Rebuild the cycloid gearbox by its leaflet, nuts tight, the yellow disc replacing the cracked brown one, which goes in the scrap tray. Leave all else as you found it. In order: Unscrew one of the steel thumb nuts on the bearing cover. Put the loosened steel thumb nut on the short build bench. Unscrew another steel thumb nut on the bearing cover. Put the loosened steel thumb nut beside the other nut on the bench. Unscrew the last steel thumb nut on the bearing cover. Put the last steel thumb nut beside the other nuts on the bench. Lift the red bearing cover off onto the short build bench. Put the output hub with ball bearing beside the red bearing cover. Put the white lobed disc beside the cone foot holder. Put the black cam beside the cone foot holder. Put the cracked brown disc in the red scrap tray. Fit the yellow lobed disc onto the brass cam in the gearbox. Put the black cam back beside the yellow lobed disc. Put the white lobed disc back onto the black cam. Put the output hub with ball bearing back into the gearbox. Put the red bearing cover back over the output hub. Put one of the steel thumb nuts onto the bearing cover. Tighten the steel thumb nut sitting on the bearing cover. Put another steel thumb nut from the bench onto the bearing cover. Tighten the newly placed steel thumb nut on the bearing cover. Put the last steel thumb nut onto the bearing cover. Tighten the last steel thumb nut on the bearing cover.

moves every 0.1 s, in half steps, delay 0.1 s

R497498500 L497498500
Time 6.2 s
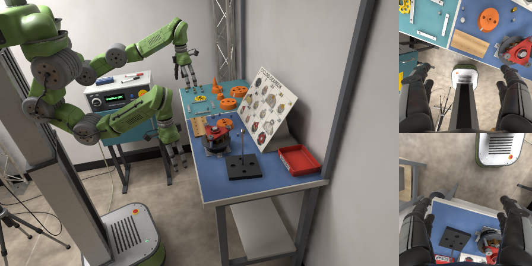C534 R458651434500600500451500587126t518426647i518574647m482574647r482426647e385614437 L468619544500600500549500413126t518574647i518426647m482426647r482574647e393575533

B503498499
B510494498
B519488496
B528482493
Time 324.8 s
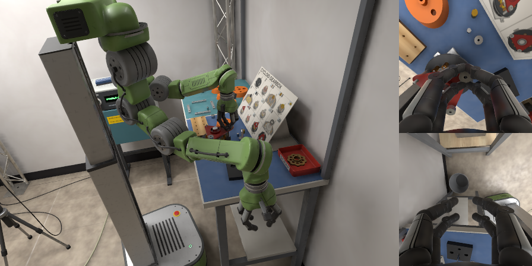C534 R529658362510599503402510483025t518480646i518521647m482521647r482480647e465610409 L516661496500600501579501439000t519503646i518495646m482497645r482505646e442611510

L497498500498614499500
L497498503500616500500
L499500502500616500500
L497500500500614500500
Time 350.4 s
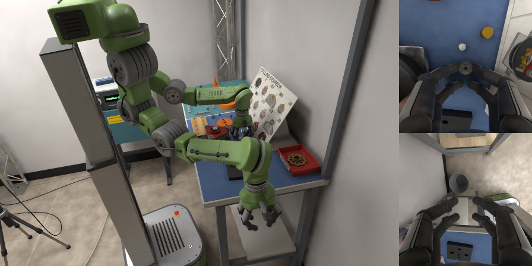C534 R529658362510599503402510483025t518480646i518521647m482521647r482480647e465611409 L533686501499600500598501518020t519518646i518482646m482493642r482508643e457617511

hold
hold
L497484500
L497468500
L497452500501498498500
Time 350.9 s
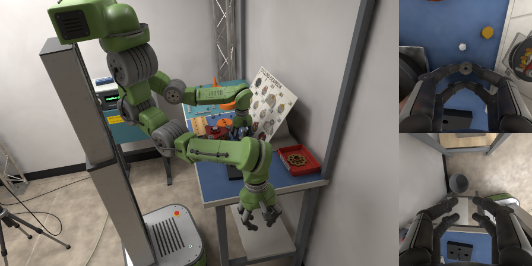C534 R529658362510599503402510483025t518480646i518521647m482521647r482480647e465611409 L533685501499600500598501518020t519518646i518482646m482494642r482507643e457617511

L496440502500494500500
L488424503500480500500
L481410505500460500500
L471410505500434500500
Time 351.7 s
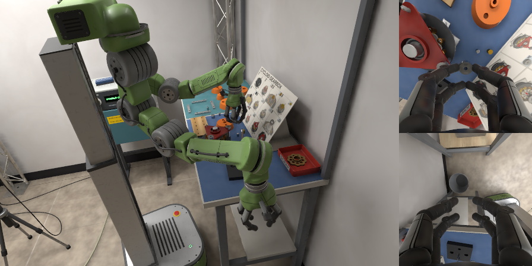C534 R529658362510599503402510483025t518480646i518521647m482521647r482480647e465611409 L526656502501600500567499574020t519518646i518482646m482494642r482507643e451616512

L454478506499390502500
L453486508499390504500
L453490508500390503500
L451496510500390503500
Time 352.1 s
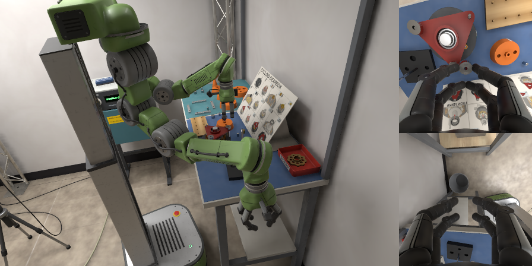C534 R529658362510600503402510483025t518480646i518521647m482521647r482480647e466611409 L516651503501600500494500600020t519518646i518482646m482494642r482507643e444617512

L453498508499390502500
L453500508499392502500
L453500508499392502500
L453500508500392500500
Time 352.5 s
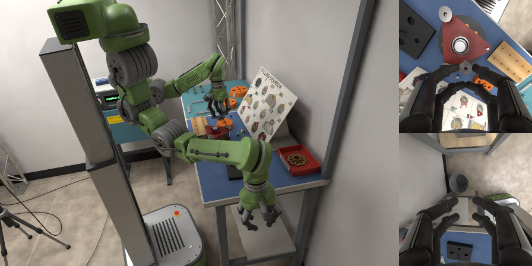C534 R529658362510599503402510483025t518480646i518521647m482521647r482480647e466611409 L505650505500600500418500557020t519518646i518482646m482494642r482507643e432616514

L453500508502392501500
L453500508500392503500
L453498508499392502500
L455500508500396500500
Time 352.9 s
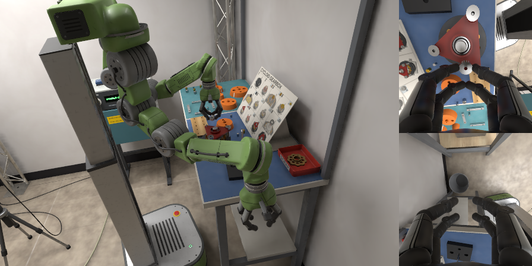C534 R529658362510599503402510483025t518480646i518521647m482521647r482480647e466611409 L495650507500600500402500481020t519518646i518482646m482494642r482507643e423616515

L458502507500402500500
L465508505500418500500
Re500502500 L473516504500438500500e472502503
L483524502499464502500e483508502
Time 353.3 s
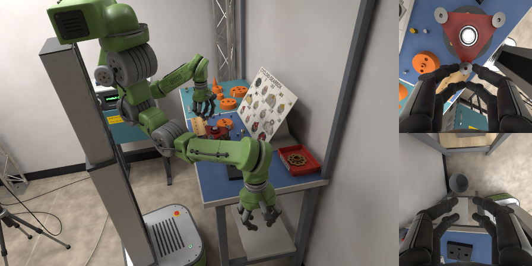C534 R529658362510599503402510483025t518480646i518521647m482521647r482480647e466612409 L488652508500600500434500425020t519518646i518482646m482494642r482507643e415617516

Re499496502 L492526501499484502500
L496520502
L497510503
hold
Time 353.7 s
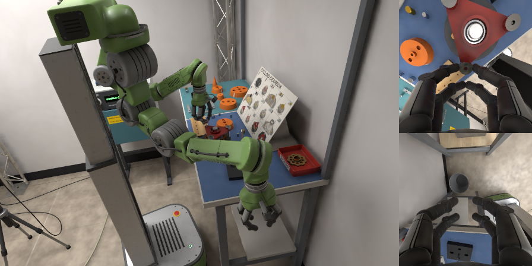C534 R529658362510599503402510483025t518480646i518521647m482521647r482480647e466611409 L486656508499600500443499418020t519518646i518482646m482494642r482507643e414619516

L497500500
hold
hold
L496502502
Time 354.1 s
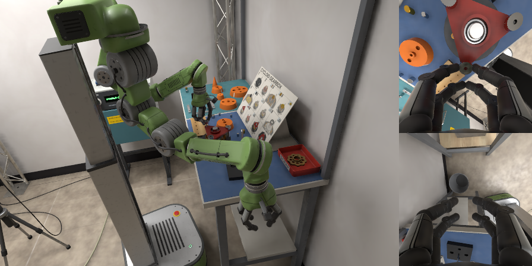C534 R529658362510599503402510483025t518480646i518521647m482521647r482480647e466611409 L486657508499600500443500418020t519518646i518482646m482494642r482507643e414620516

L496506502
L497510500
L497512500
L499510502501500498500
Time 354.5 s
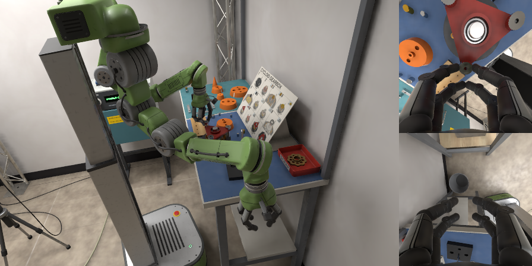C534 R529658362510599503402510483025t518480646i518521647m482521647r482480647e466611409 L486659508499600500443499418020t519518646i518482646m482494642r482507643e414621516

L499510502
hold
L496502502
hold
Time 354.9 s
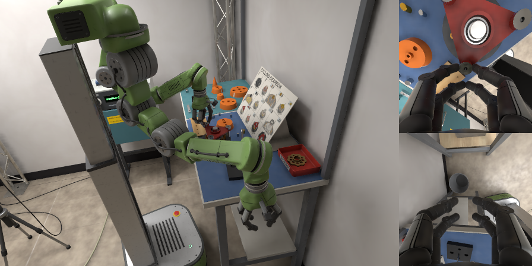C534 R529658362510599503402510483025t518480646i518521647m482521647r482480647e466611409 L486660508500600500443500418020t519518646i518482646m482494642r482507643e414623516

hold
L501500506500542500500
L507498511500582500500
L510498510500600500500
